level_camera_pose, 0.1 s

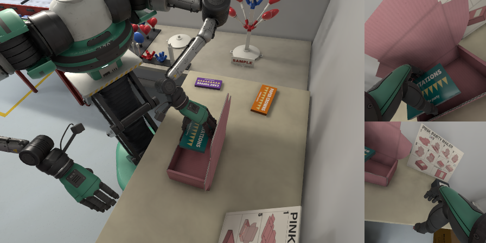R -305 621 235, 10 99 8, 78 -2 -63, 73, tips 15 3 124, 21 91 125, 4 91 125, -13 91 122, -28 93 108. L -16 666 456, -1 100 0, -94 -1 33, 92, tips 15 8 124, 21 -101 126, 4 -98 125, -12 -98 122, -28 -96 107. Base. Camera 773, -9 79 61, 99 11 0
R424655309510599508578498437073t500500500i500500500m500500500r500500500l500500500 L496667364499600500406499533092t500500500i500500500m500500500r500500500l500500500 B500500500

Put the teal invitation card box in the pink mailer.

R424655309510599509578498437073 L492666354499600499406500534077t500487502i500503501m500504500r500502500l500499500
